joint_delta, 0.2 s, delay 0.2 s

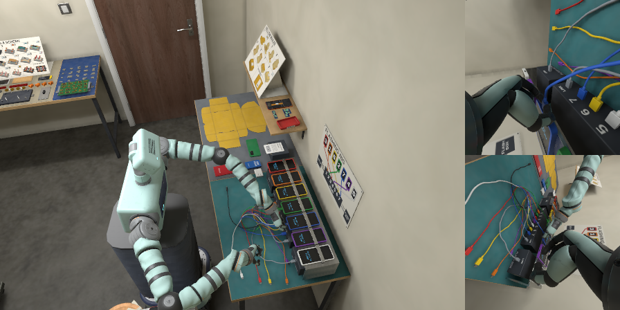R joints 53 80 -48 110 99 -44 -38, 529 -267 225, 56 -11 -82, 20 98 0, 11, tips 15 23 91, 14 56 92, 6 37 63. L joints 89 18 -96 51 78 -20 -20, 672 -52 128, 67 11 -73, -13 99 3, 4, tips 17 -26 90, 15 -46 92, 5 -38 52. Torso joints 281. Base. Camera 446 -914 1635, -2 67 -75, 100 -1 -3

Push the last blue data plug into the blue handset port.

R501498499497501499499499t500500500i500499500m500500500 L495491507469557502431496t499484491i504517488m500500500 B500500500
